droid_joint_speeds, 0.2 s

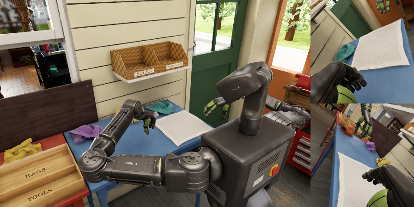R joints 13 73 -1 109 119 -68 -49, 402 -295 891, 11 30 -95, 38 87 32, 96, tips 15 -12 123, 21 105 125, 4 107 125, -13 107 122, -28 105 102. L joints 84 51 -72 110 91 -62 -1, 471 110 920, 6 -7 -100, -50 86 -9, 36, tips 15 -22 125, 21 -72 125, 4 -73 125, -12 -73 122, -28 -75 109. Torso joints 291. Base. Camera -300 566 1536, 75 -48 -46, -55 -84 -2

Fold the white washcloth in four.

[0.00, 0.00, 0.00, 0.00, 0.00, 0.00, 0.00, 0.00, 0.000, 0.000, 0.000, 0.000, 0.000, 0.000, 0.000, 0.000, 0.000, 0.000, 0.000, 0.000, 0.000, 0.000, 0.000, 0.00, 0.00, 0.00, 0.00, 0.00, 0.00, 0.00, 0.63, 0.000, 0.000, 0.000, 0.000, 0.000, 0.000, 0.000, 0.000, 0.000, 0.000, 0.000, 0.000, 0.000, 0.000, 0.000, 0.000, -0.013, -0.273, 0.00]
